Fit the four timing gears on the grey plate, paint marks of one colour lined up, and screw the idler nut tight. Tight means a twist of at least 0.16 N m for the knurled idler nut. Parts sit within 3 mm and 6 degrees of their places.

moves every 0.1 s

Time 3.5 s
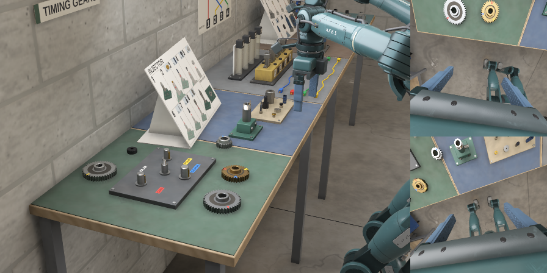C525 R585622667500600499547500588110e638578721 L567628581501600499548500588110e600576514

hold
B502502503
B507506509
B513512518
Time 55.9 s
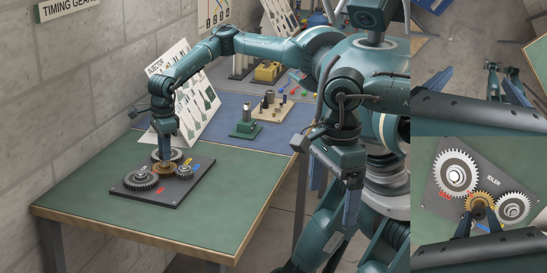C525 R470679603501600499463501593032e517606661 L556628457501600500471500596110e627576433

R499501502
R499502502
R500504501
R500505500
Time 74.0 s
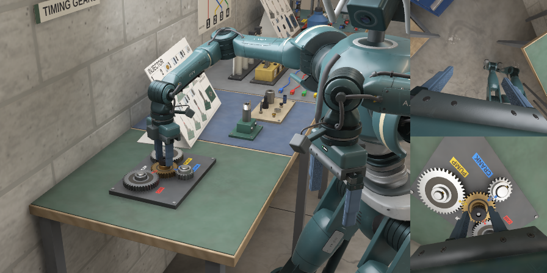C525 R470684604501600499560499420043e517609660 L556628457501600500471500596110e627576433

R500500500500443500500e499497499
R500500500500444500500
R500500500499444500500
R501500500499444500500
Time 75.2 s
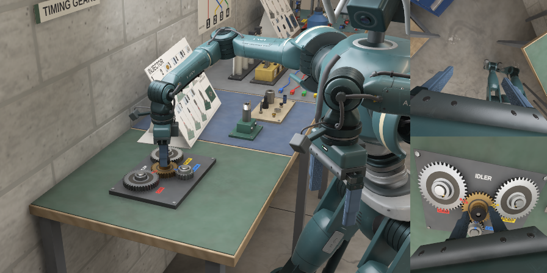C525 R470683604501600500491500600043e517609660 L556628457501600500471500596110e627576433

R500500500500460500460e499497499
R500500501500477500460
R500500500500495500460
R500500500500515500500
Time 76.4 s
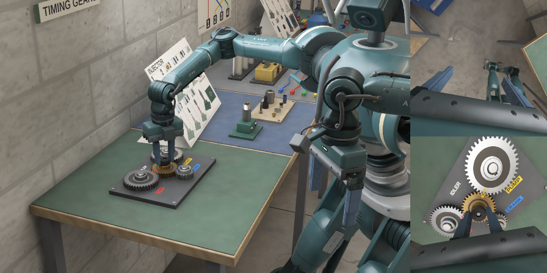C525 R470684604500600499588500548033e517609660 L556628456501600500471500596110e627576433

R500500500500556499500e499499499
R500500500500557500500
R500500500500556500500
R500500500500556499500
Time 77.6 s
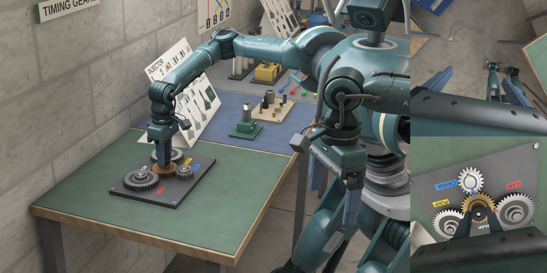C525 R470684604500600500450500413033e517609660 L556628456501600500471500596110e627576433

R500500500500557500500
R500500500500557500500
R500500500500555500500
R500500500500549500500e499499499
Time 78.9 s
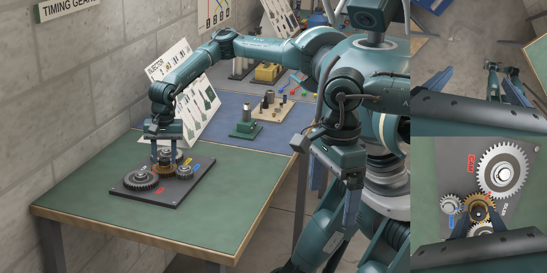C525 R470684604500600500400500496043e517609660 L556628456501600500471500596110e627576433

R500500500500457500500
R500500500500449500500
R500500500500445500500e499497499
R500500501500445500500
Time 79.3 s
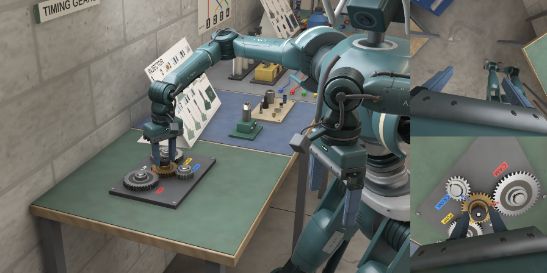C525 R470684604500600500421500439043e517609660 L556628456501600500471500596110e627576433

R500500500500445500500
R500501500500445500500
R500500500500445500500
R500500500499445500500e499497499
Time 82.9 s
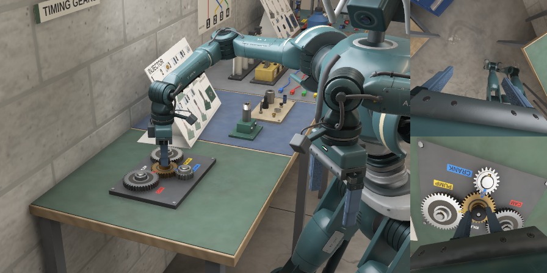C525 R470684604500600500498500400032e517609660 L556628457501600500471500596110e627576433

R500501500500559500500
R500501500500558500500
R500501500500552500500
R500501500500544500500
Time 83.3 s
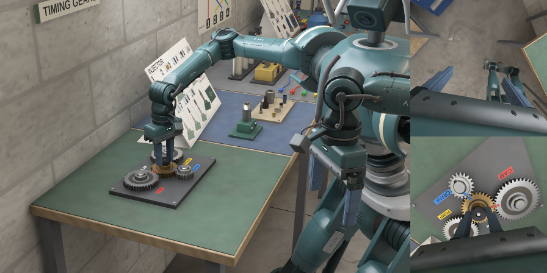C525 R470684604500600500425500434032e517609660 L556628457501600500471500596110e627576433

R500501500500533500500
R500501500500524500500e499498499
R500500500500520500500
R500500500500519500500
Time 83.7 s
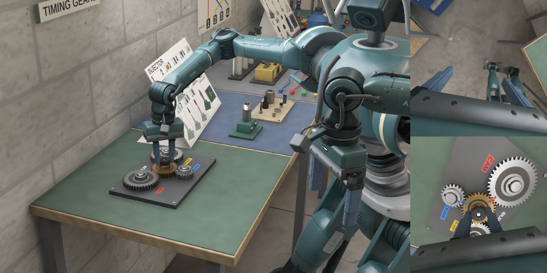C525 R470684604500600500405500469032e517609660 L556628456501600500471500596110e627576433

R500500500500518500500
R500500500500518500500
R500500500500519500500
R500500500500518500500
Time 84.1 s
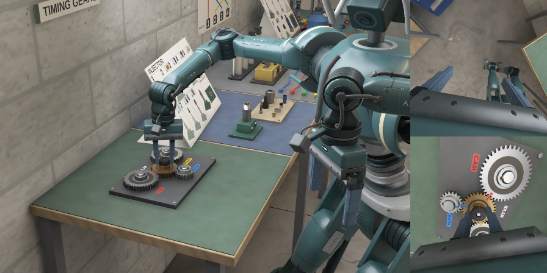C525 R470684604500600500400500492032e517609660 L556628456501600500471500596110e627576433

R500500501500512500500
hold
hold
hold
hold
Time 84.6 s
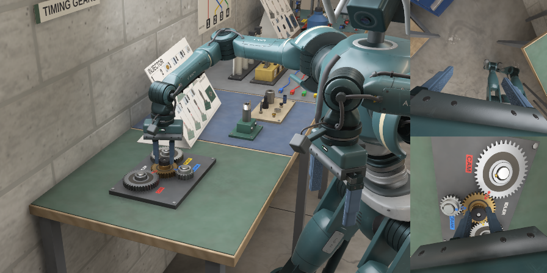C525 R470684604500600500400500505032e517610660 L556628456501600500471500596110e627576433

R500500500500501500525
R500499500
R500496500
R500492500
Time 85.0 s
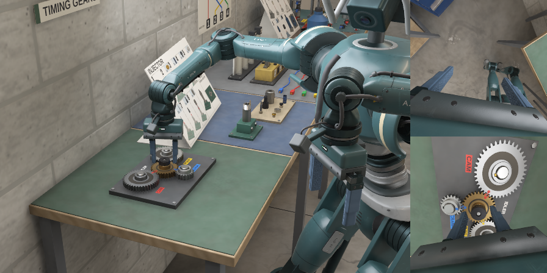C525 R470683604500600500400500506055e517609660 L556628457501600500471500596110e627576433

R502485500500499500500
R507477500
R518469501500496500500
R529465502499493499500
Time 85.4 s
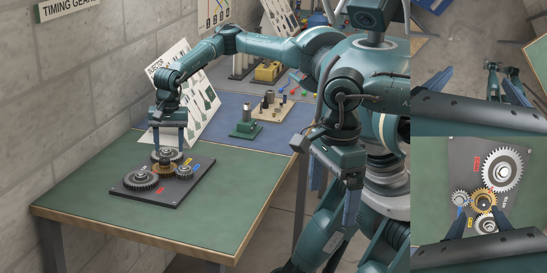C525 R474674604500600500400500503057e520606664 L556628456501600500471500596110e627576433

R542465503499490499500e521487522
R550467504500488499500
R550473504500488499500
R544481504500490499500
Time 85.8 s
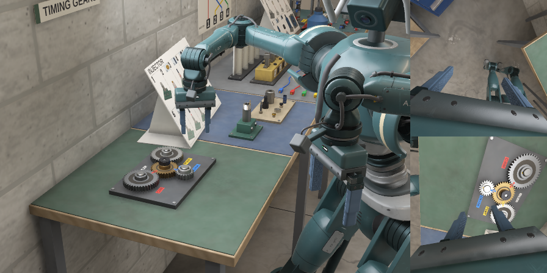C525 R495659606500600500401500485057e529602673 L556628456501600500471500596110e627576433

R532489502500492499500
R519495501500495499500
R508499500
R502500500
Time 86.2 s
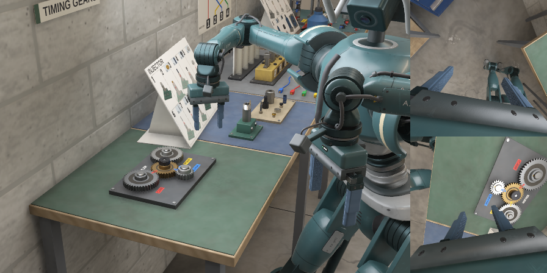C525 R502657606501600500402501479057e533602676 L556628456501600500471500596110e627576433

hold
hold
hold
hold
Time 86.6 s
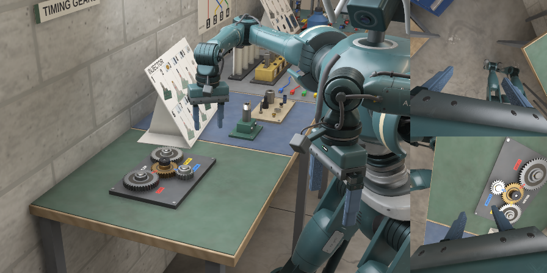C525 R502657606501600500402501479057e533602676 L556628457501600500471500596110e627576433

hold
hold
hold
hold
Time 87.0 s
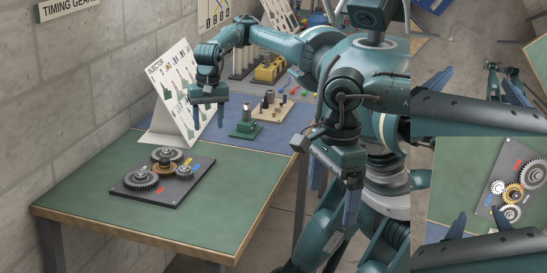C525 R502657606501600500402501479057e533602676 L556628457501600500471500596110e627576433

done
